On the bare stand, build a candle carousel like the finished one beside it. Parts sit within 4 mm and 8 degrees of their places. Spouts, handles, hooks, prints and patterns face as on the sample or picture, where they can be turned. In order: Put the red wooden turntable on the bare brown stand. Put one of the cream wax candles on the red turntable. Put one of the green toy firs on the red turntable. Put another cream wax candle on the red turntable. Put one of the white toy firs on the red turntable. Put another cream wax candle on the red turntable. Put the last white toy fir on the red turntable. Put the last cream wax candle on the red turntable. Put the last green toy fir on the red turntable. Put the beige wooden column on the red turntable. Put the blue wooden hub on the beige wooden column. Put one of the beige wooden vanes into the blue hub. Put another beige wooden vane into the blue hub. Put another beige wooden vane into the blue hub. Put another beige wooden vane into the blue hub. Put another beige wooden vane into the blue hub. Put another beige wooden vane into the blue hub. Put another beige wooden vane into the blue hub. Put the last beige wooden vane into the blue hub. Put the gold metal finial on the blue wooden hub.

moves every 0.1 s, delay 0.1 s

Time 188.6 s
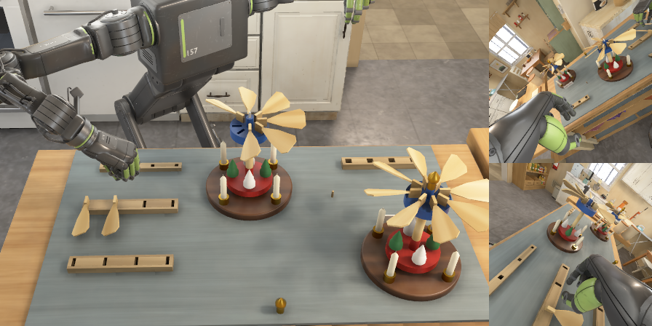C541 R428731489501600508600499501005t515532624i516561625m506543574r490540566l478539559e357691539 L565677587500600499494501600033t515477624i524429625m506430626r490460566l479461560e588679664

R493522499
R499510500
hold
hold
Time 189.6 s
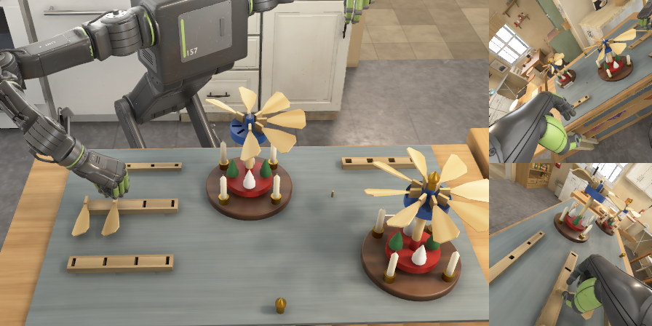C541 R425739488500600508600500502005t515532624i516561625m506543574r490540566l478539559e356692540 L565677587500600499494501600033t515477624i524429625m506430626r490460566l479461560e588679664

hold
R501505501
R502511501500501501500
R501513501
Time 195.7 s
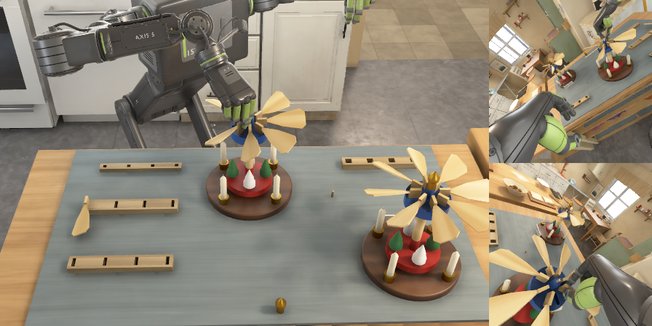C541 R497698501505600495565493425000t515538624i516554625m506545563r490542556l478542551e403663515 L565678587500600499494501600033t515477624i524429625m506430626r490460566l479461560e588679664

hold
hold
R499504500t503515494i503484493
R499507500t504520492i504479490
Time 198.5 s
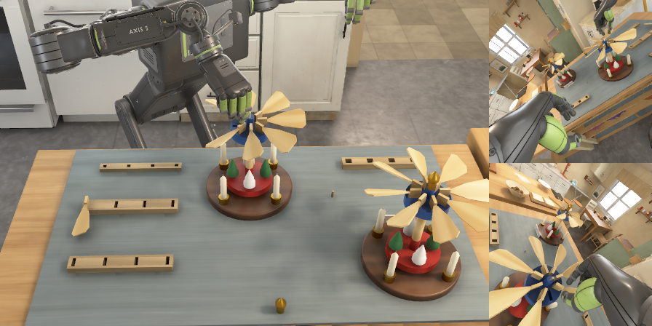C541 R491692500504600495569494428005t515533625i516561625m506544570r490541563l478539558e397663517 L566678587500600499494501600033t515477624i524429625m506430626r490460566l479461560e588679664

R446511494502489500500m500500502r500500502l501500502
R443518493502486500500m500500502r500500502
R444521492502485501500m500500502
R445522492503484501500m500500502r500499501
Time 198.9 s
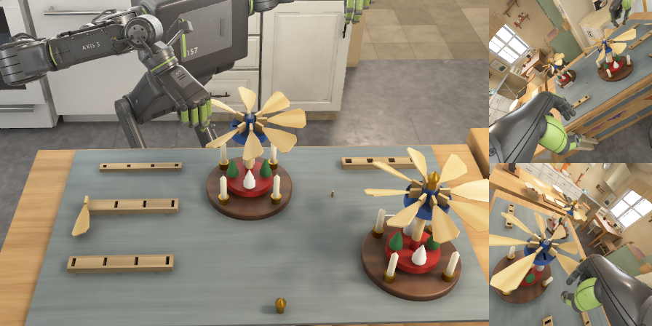C541 R467700497504600498581496442005t515533625i516561625m506544573r490541565l479539560e374676524 L565677587500600499494501600033t515477624i524429625m506430626r490460566l479461560e588679664

R446523493503483501500
R447523493502482501500
R447524492502482501500
R447526491502482501500
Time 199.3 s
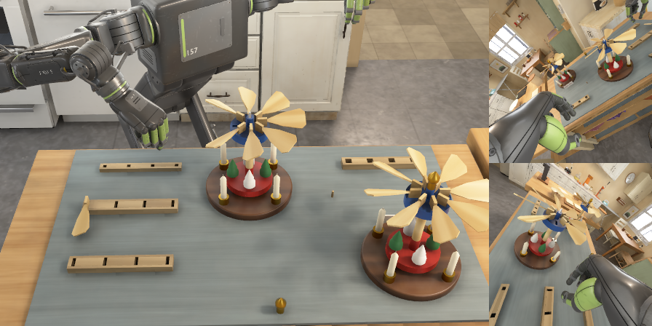C541 R443710494503600503594499465005t515533625i516561625m506543574r490540566l479539560e359688536 L565677587500600499494501600033t515477624i524429625m506430626r490460566l479461560e588679664

R448527491502483501500
R449528492502484501500
R451530492501485501500
R454533492501486501500
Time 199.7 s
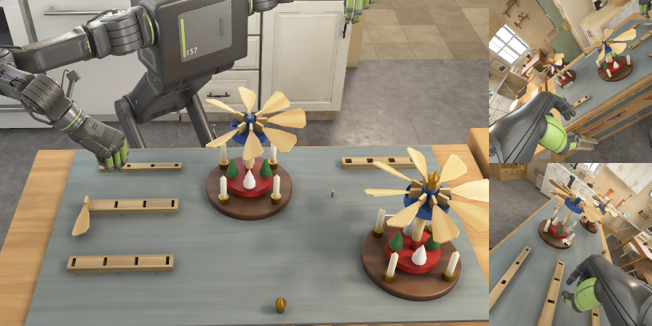C541 R421723490501600507599500488005t515533625i516561625m506543574r490540566l479539560e353692545 L565677587500600499494501600033t515477624i524429625m506430626r490460566l479461560e588679664

R460534493501488501500
R474532496501492501500e499505504
R487527499500496501500
R496515500
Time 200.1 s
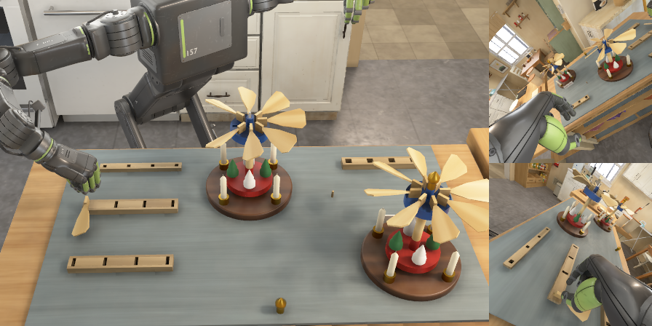C541 R408738488499600508600501501005t515533625i516561625m506543574r490540566l479539560e352694547 L565678587500600499494501600033t515477624i524429625m506430626r490460566l479461560e588680663

R500504500500499500500
hold
hold
hold
hold
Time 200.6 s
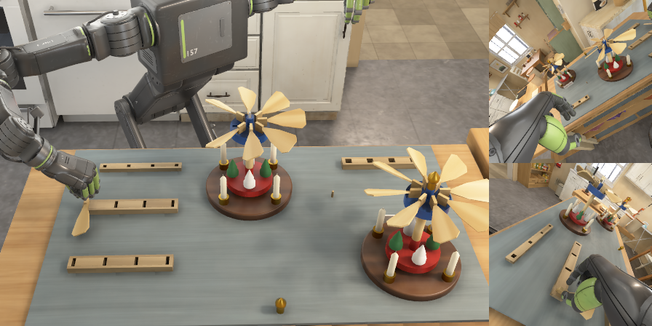C541 R408739488499600509600501501005t515533625i516561625m506543574r490540566l479539560e352694547 L565677587500600499494501600033t515477624i524429625m506430626r490460566l479461560e588679663

R502498501
hold
hold
R501499500
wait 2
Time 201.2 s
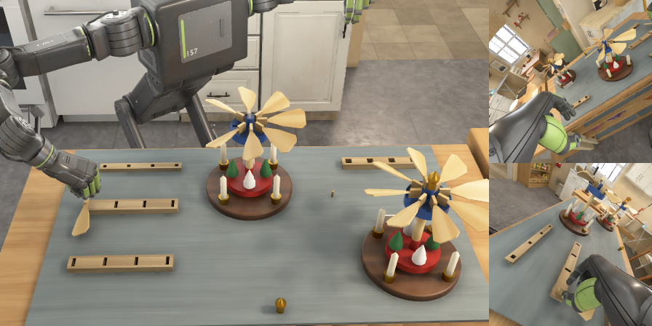C541 R409739488499600508600501501005t515533625i516561625m506543574r490540566l479539560e352694546 L565677587500600499494501600033t515477624i524429625m506430626r490460566l479461560e588679663

R499503500
R497508500
R498510500
R499510500
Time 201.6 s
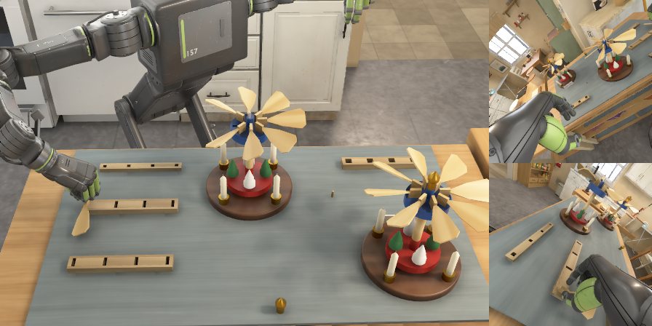C541 R408742488499600509600501501005t515533625i516561625m506543574r490540566l479539560e352694546 L565677587500600499494501600033t515477624i524429625m506430626r490460566l479461560e588679663

R500508500
R501505501
hold
hold
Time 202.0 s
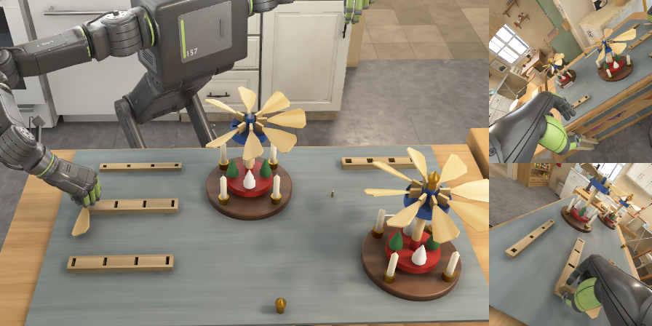C541 R408745488499600509600501502005t515533625i516561625m506543574r490540566l479539560e352694546 L565677587500600499494501600033t515477624i524429625m506430626r490460566l479461560e588679663

hold
Rt499506500i500495500
hold
Ri500495500
Rt500506500i500495500
Rt500502499i500498499
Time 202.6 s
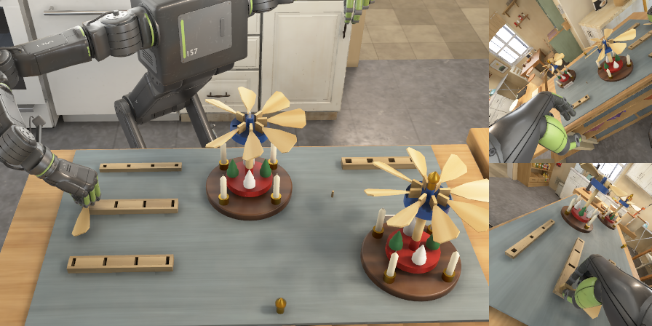C541 R408745488499600509600501502000t515537625i516557626m506543574r490540566l479539560e352694546 L565677587500600499494501600033t515477624i524429625m506430626r490460566l479461560e588679663

Rt501507497i501493497m500500499r500500499l500500499
Rt501512495i502488495m500500497r500500497l500500497
Rt502515494i503485494l501500497
R500491501500501500500m500500497r500500497
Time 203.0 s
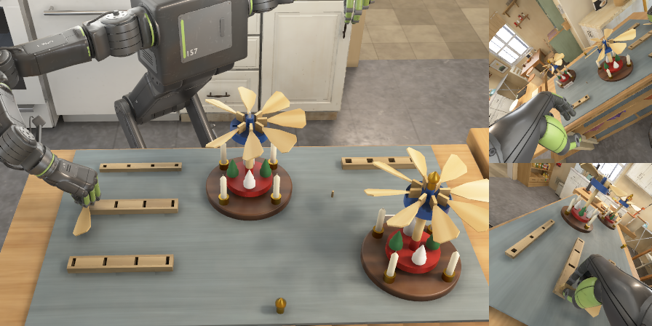C541 R408745488499600508600501502000t515539624i516555625m507544572r490540564l479539558e352694546 L565677587500600499494501600033t515477624i524429625m506430626r490460566l479461560e588679663

R501477501m500500497r500500497l501501498
R509465503499505500500m500500497l501500498
R522460507499513501500m500500497r500500497l500500498
R535460510499520501500m500500497r500501497l500500498
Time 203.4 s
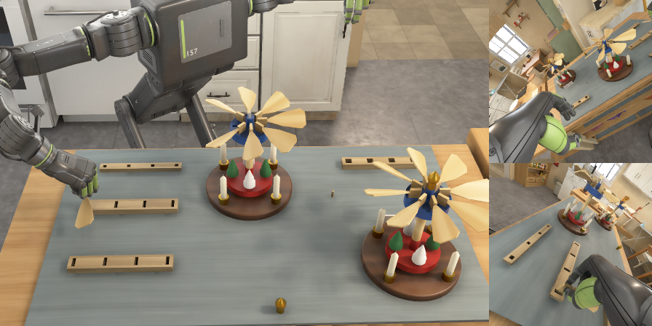C541 R410734489500600508600501495000t515540624i517555625m507544568r490540561l479540555e351694548 L565677587500600499494501600033t515477624i524429625m506430626r490460566l479461560e588679663

R545463512498524500500
R550466513498527500500m500500497r500501498l500501498
R551468513498530500500
R552469512498532500500m500501497r500501498l500501498
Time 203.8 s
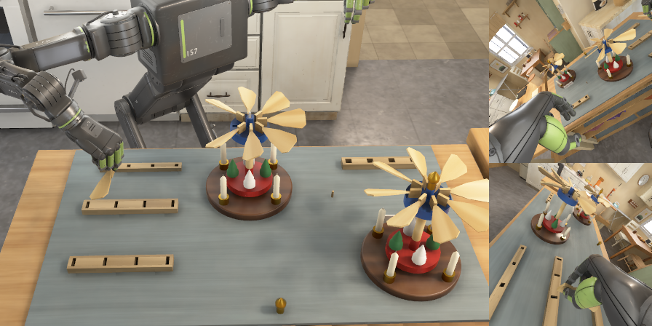C541 R430718493501600504591501459000t515540624i517555625m507544565r490541558l478540553e353692544 L565677587500600499494501600033t515477624i524429625m506430626r490460566l479461560e588679663

R552471512498533499500e526482468
R553472512498533499500e535471462
R553472511498533499500r500501499l500501499e547461459
R553472511498533500500e561456459
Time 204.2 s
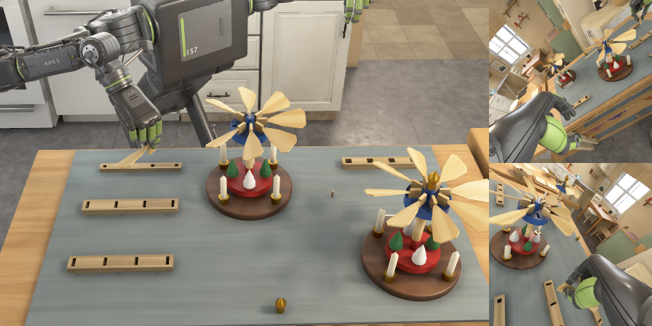C541 R453706498503600499561498421000t515540624i517555625m507545563r490542556l478541551e369680528 L565677587500600499494501600033t515477624i524429625m506430626r490460566l479461560e588679664

R553472511498532500500
R554472512498530500500
R555474512498527500500t503513495r499501500e580456487
R553479512498523499500e572456501
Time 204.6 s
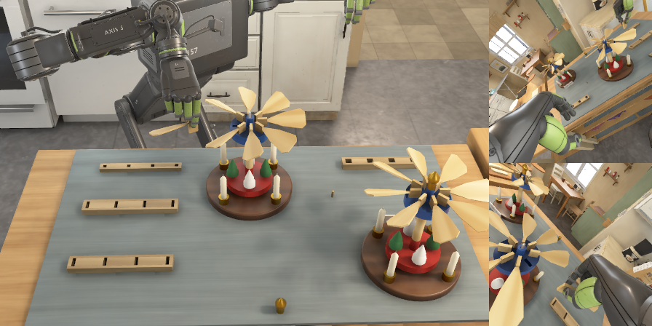C541 R477694503502600496519495402000t515540624i517555625m507545563r490542556l478542551e401660517 L565678587500600499494501600033t515477624i524429625m506430626r490460566l479461560e588679664

R546486511498517499500e559460511
R532496508499511500500e542473512
R515509504500506500500e522491505
R504513501500503499500
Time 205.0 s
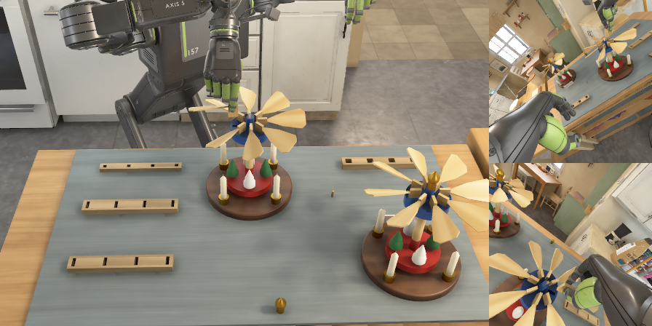C541 R495690506500600493496493400000t515540624i517555625m507545563r490543556l478542551e420649520 L566678587500600499494501600033t515477624i524429625m506430626r490460566l479461560e588679664

hold
R499501500
hold
hold
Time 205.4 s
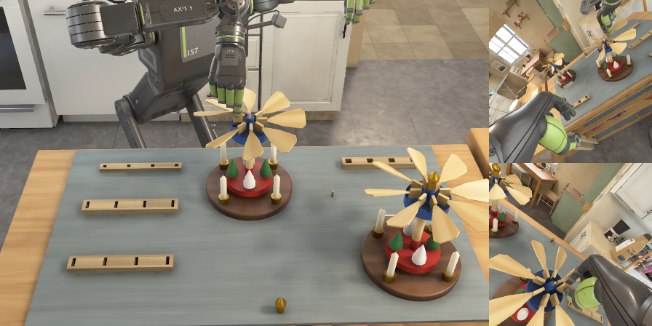C541 R495693506501600493495493400000t515540624i517555625m507545563r490543556l478542551e421649520 L565678587500600499494501600033t515477624i524429625m506430626r490460566l479461560e588679664

hold
hold
R496500500
hold
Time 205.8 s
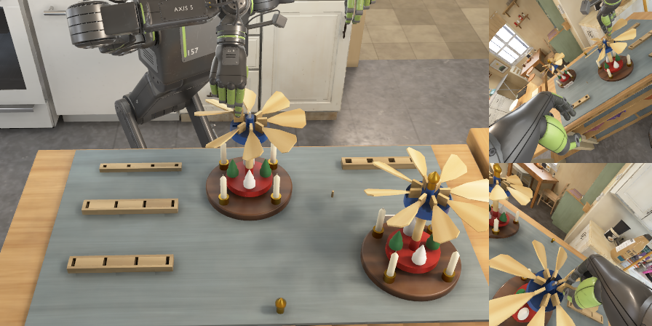C541 R495693506501600493495493400000t515540624i517555625m507545563r490543556l478542551e421650520 L566678587500600499494501600033t515477624i524429625m506430626r490460566l479461560e588679664

hold
hold
R498500501498502501500t504513496
R498501502497504501500e506492505
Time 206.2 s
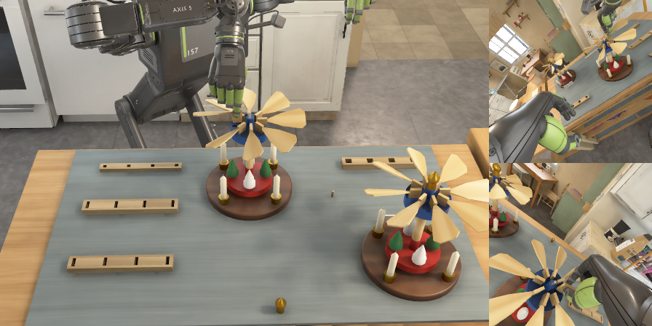C541 R495693506500600492494492400000t515540624i517555625m507545563r490543556l478542551e421649520 L566678587500600499494501600033t515477624i524429625m506430626r490460566l479461560e588679664

R499503502498503501500
R499504501e502493504
R498504500
R498502500
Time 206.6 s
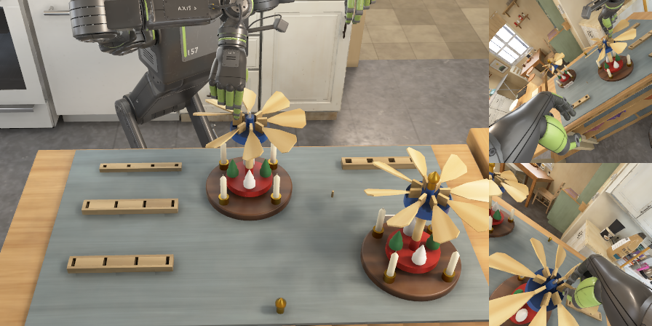C541 R495695507499600490491490401000t516539624i517555625m507545563r490543556l478542551e422646522 L566678587500600499494501600033t515477624i524429625m506430626r490460566l479461560e588679664

R498504500
R498505500
R498507501
R499508501
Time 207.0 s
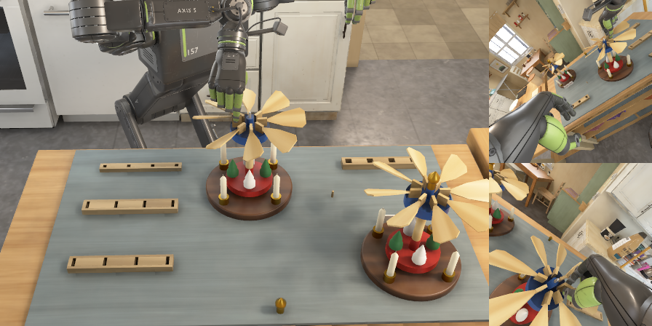C541 R495697507499600490491490401000t516540624i517555625m507545563r490543556l478542551e422647521 L566678587500600499494501600033t515477624i524429625m506430626r490460566l479461560e588679664

R499507500
hold
hold
hold
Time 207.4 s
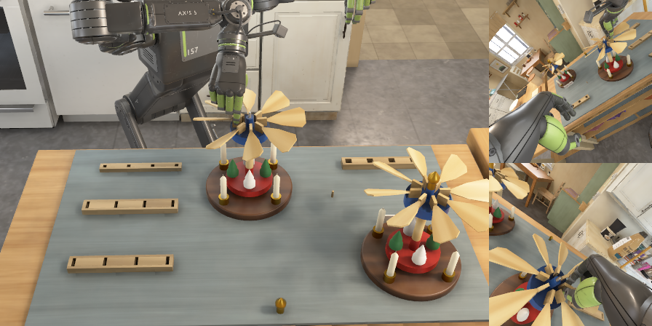C541 R495698507499600490491490401000t516540624i517555625m507545563r490543556l478542551e422648521 L566678587500600499494501600033t515477624i524429625m506430626r490460566l479461560e588679664

R498505500t504520492i503480491
R498507499t504522490i503478489
R498509499500501500500
R498509500i504478489
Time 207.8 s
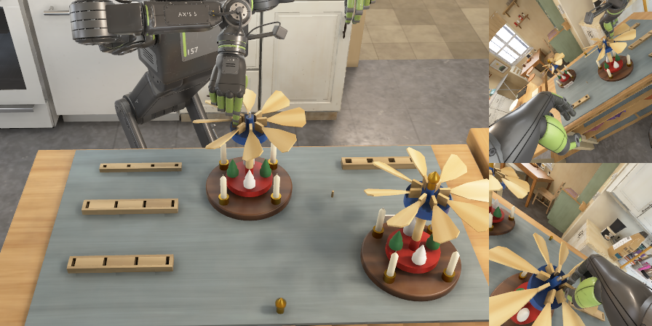C541 R495700506500599490491490401000t515540624i516555625m507545563r490543556l478542551e422648520 L566678587500600499494501600033t515477624i524429625m506430626r490460566l479461560e588679664

R498508500
R499505500t505521491
R499501500i503477489
R499498500
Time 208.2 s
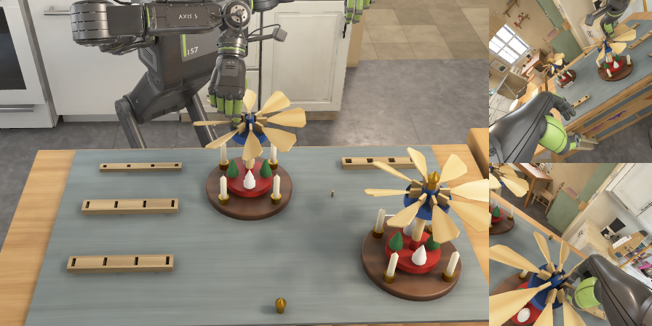C541 R495700507500599490490490401000t516541624i518555625m507545563r490543556l478542551e423649520 L565678587500600499494501600033t515477624i524429625m506430626r490460566l479461560e588679664

R499498500
R498498500
hold
hold
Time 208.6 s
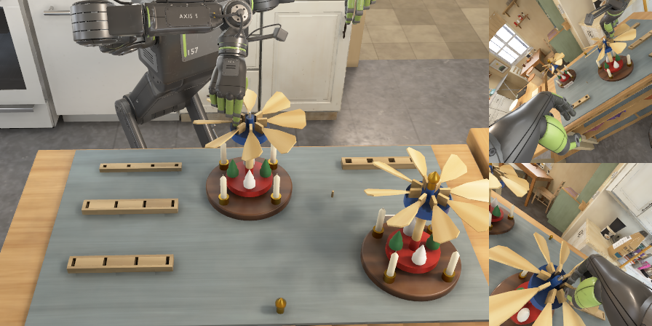C541 R495700506499600490491490401000t516540624i517555625m507545563r490543556l478542551e423649520 L566678587500600499494501600033t515477624i524429625m506430626r490460566l479461560e588679664

hold
Rt504519492i503479491
Rt502509497i501490496
Rt500499500i499500500
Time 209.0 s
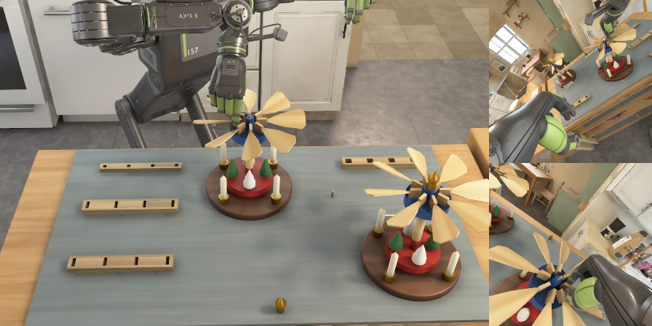C541 R495700506499600490490490401000t516540624i518555625m507545563r490543556l478542551e423649520 L566678587500600499494501600033t515477624i524429625m506430626r490460566l479461560e588679664

Rt500497500i499503500
Rt500496500i500505500
hold
Ri500502500
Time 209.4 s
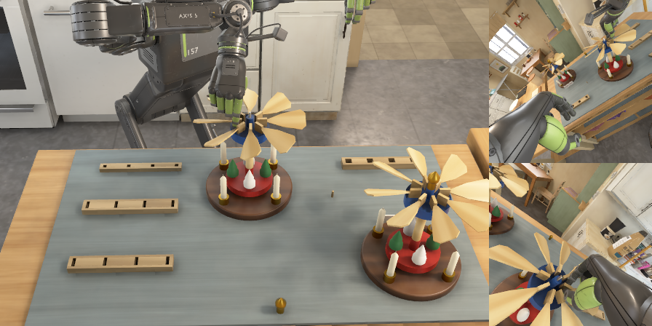C541 R495700506499600490490490401001t516536624i517559625m507545563r490543556l478542551e423649520 L566678587500600499494501600033t515477624i524429625m506430626r490460566l479461560e588679664

hold
hold
R499491500500499500500t500499500
R498478500500497500500i500499500
R491471503501490500500t500498500i499500500m500500502r500499502l500499501e480492506
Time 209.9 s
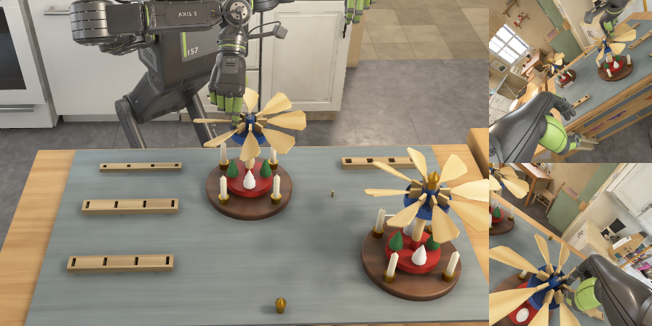C541 R495696506499600490492490401002t516535624i517560625m507545563r490543556l478542551e422647521 L566678587500600499494501600033t515477624i524429625m506430626r490460566l479461560e588679664

R482471505501480500500i499501500m500499505r500497503l500498504e463497505
R473476506502474501500m500499504r500498506l501497504e452506501
R468482506502471501500t500499500i500501500m500499507r500500504l501499505e448515500
R467487506503470501500i500501500m500500504r500500503e447521502
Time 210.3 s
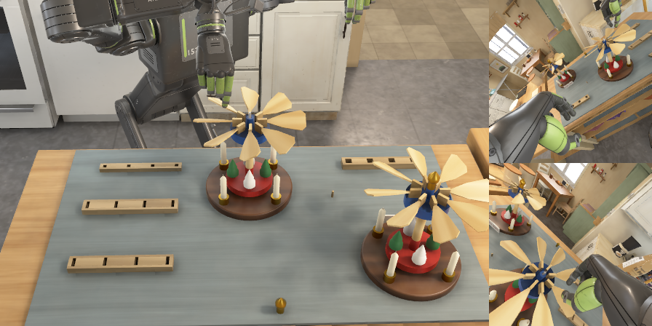C541 R485685509501600493528493404004t516533624i516561625m507543568r490541561l478539555e402649522 L565677587500600499494501600033t515477624i524429625m506430626r490460566l479461560e588679664

R467489506503471501500m500501504r500500502l501500502
R467489505502471501500m500500502r500500502l500500502
R466490505502470501500m499500502r500500502
R463490505502471501500m499500502r500500502l500500502
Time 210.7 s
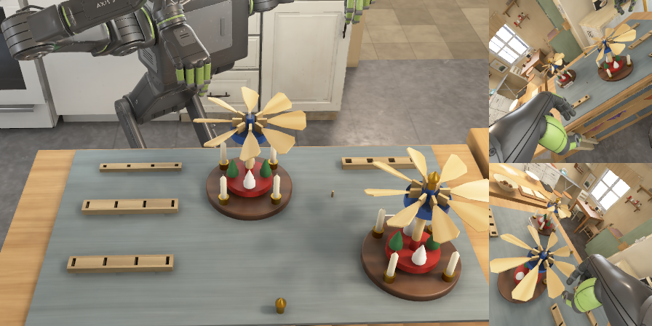C541 R470681511502600497567496425005t515533624i516561625m507543572r490541564l478539558e382661524 L565678587500600499494501600033t515477624i524429625m506430626r490460566l479461560e588679664

R461490505502472501500m500500502r500500502
R464492504502477501500l501500501
R470494504501484501500m500500501r500499501
R482497503501491501500
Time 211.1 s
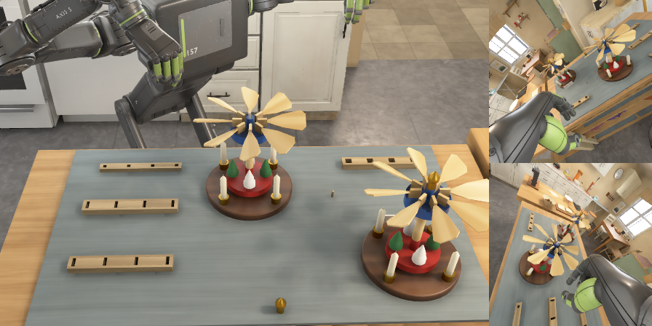C541 R455678513502600499588498452005t516533624i516561625m506543574r490541566l479539559e370671529 L565677587500600499494501600033t515477624i524429625m506430626r490460566l479461560e588679664

R493499501
R499499500500499501500
hold
hold
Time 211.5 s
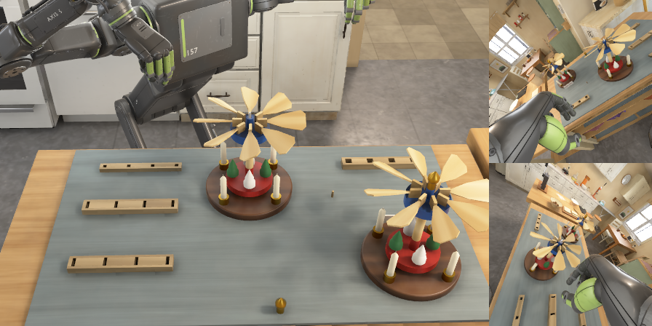C541 R453678513501600500589499455005t516533624i516561625m506543574r490540566l479539559e369672529 L565677587500600499494501600033t515477624i524429625m506430626r490460566l479461560e588679664

B500502495
B501508483
B502515468
B502521454
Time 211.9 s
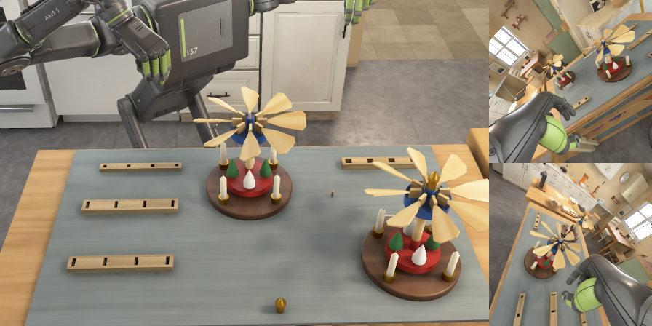C541 R449678515501600500587499450005t516533624i516561625m506543574r490540566l479539559e367672536 L565677583500600499499501600033t515477624i524429625m506430626r490460566l479461560e593679659

B503525443
B504529435
B504531430
B504531429
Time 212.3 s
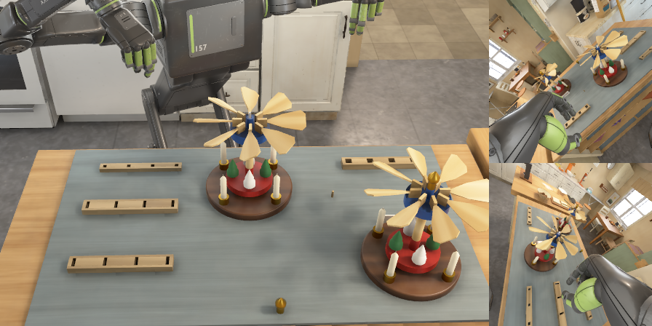C541 R441678524501600500576499435005t516533624i516561625m506543574r490540566l479539559e363672560 L567677569500600499518501598033t515477624i524429625m506430626r490460566l479461560e608679638

B504530432
B504528438
B503523447
B503518458
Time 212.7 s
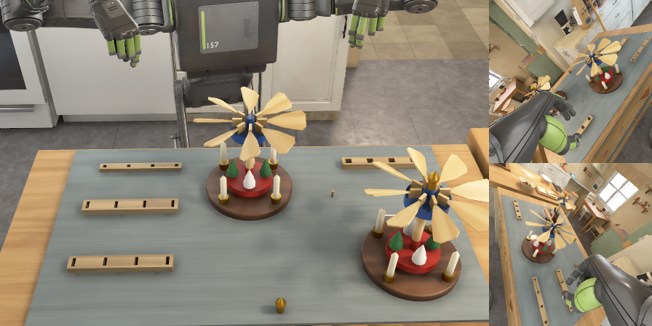C541 R434677535500600500562499421005t516533624i516561625m506543574r490540566l479539559e364672585 L566678555500600499537501593033t515477624i524429625m506430626r490460566l479461560e619679614

R498500500 B502512472
B500506487
hold
hold
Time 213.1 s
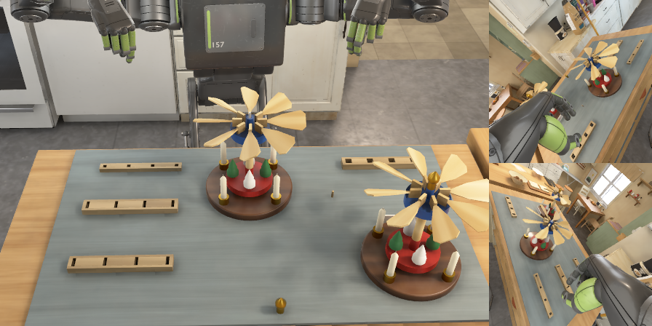C541 R432678538500600500558499418005t516533624i516561625m506543574r490540566l479539559e365672592 L565678550500600499541501591033t515477624i524429625m506430626r490460566l479461560e621679607

hold
hold
hold
hold
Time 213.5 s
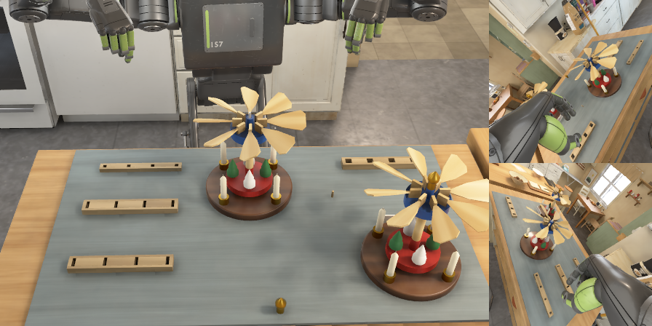C541 R431678538501600500558499418005t516533624i516561625m506543574r490540566l479539559e365672591 L565677551500600499541501591033t515477624i524429625m506430626r490460566l479461560e621679608

B500501495
B501503485
B501505472
B501507461
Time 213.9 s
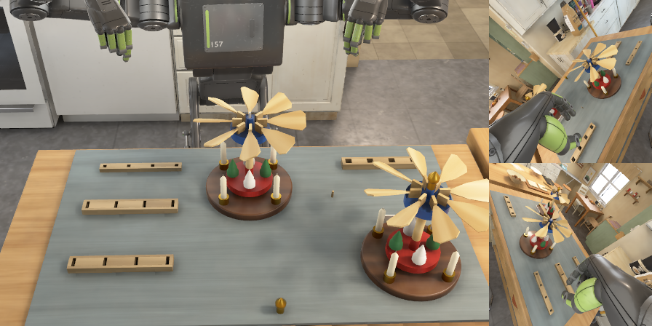C541 R428678540501600500554499416005t516533624i516561625m506543574r490540566l479539559e364672597 L562677547500600499545501589033t515477624i524429625m506430626r490460566l479461560e621679602

B502510450
B503512441
B503512434
B503513429
